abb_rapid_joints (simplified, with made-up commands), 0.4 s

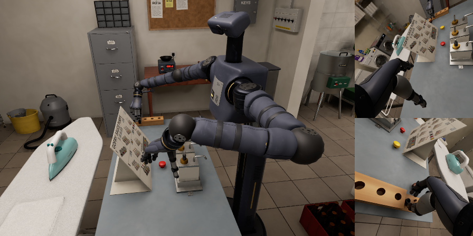R joints 47 59 -54 46 115 -78 -100, 506 -505 62, 0 0 -100, 29 96 0, 25, tips 15 27 125, 24 67 126, 6 66 126, -10 40 66, -21 39 60. L joints 81 93 -73 111 116 -68 -39, 420 381 312, 0 0 -100, -57 82 0, 96, tips 15 12 123, 21 -106 124, 4 -106 125, -13 -107 122, -28 -104 102. Torso joints 780. Base. Camera 465 991 807, -14 -88 -46, -99 16 -2
T_ROB_R: MoveAbsJ [47.3,59.3,-54.2,46.4,114.9,-77.9,-100.3], v10, fine, tool0;
T_ROB_R: g_MoveTo 24.8;
T_ROB_R: Set_thumb [14.9,26.7,124.7];
T_ROB_R: Set_index [23.6,66.8,125.8];
T_ROB_R: Set_middle [6.4,66.2,125.7];
T_ROB_R: Set_ring [-9.7,40.1,66.0];
T_ROB_R: Set_little [-21.4,38.6,59.6];
T_ROB_L: MoveAbsJ [81.3,92.6,-73.1,111.3,116.0,-67.8,-39.2], v10, fine, tool0;
T_ROB_L: g_MoveTo 96.0;
T_ROB_L: Set_thumb [15.1,12.0,123.1];
T_ROB_L: Set_index [21.1,-105.7,124.2];
T_ROB_L: Set_middle [4.0,-106.2,125.3];
T_ROB_L: Set_ring [-12.5,-106.9,121.5];
T_ROB_L: Set_little [-28.1,-104.4,102.2];
Set_torso [780.2];
Set_base [0.0,0.0,0.0];

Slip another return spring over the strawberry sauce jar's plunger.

T_ROB_R: MoveAbsJ [46.9,57.7,-54.2,43.8,114.4,-77.5,-101.9], v40, fine, tool0;
T_ROB_R: g_MoveTo 24.5;
T_ROB_R: Set_thumb [14.7,26.8,124.7];
T_ROB_R: Set_index [24.1,66.8,125.8];
T_ROB_R: Set_middle [6.4,66.6,125.7];
T_ROB_R: Set_ring [-9.7,40.0,65.9];
T_ROB_R: Set_little [-21.2,38.6,59.7];
T_ROB_L: MoveAbsJ [81.3,92.6,-73.1,111.2,116.0,-67.8,-39.2], v10, fine, tool0;
Set_base [-0.1,0.0,0.0];
